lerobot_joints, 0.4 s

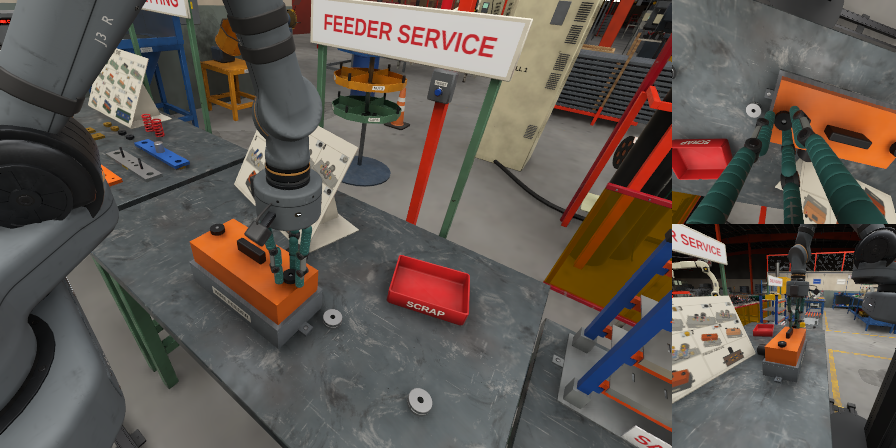R joints -40 53 27 136 -4 19 -84, 438 42 956, 1 0 -100, -91 41 0, 28. Torso joints 848. Base. Camera 178 -286 1385, 60 53 -60, 70 -71 7
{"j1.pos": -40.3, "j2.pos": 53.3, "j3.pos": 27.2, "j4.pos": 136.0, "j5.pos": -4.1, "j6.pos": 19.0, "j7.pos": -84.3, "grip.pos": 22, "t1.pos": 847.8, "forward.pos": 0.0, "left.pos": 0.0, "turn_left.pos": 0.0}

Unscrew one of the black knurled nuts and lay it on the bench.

{"j1.pos": -31.5, "j2.pos": 40.5, "j3.pos": 25.7, "j4.pos": 140.5, "j5.pos": -4.4, "j6.pos": 15.5, "j7.pos": -133.3, "grip.pos": 15, "t1.pos": 847.7, "forward.pos": 0.0, "left.pos": 0.3, "turn_left.pos": 0.0}
